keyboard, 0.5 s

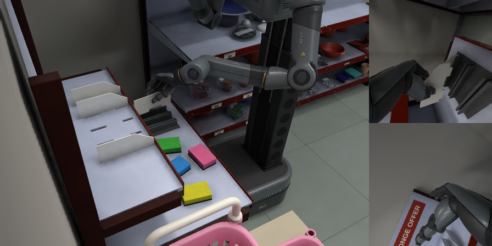R -184 344 1162, -33 -15 -93, -93 20 29, 96, tips 17 -13 122, 29 106 124, 6 107 125, -18 107 121. L -113 779 1052, -62 71 -33, 47 0 -88, 0, tips 16 -41 123, 24 -54 124, 6 -53 124, -13 -52 121. Camera 898, 0 65 76, 100 0 0

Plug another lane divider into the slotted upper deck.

L> d6 r23 s16
